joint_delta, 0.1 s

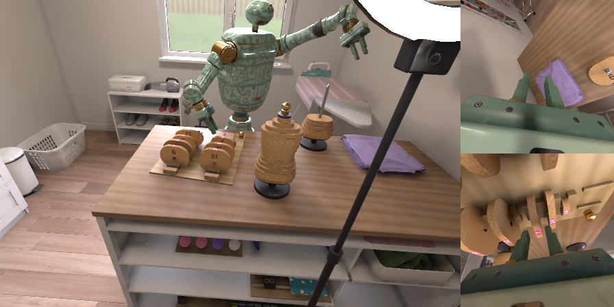R joints -3 36 47 108 118 -136 -3, 344 -512 929, 39 31 -86, -63 77 -1, 31. L joints 124 8 -97 52 115 -73 148, 696 19 1285, 66 -27 -70, -71 7 -70, 29. Torso joints 332. Base. Camera 1149 -1144 1443, -62 57 -53, 66 75 5

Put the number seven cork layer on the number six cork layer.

R514480495493478503481497 L500499500497501499499500 B500500500
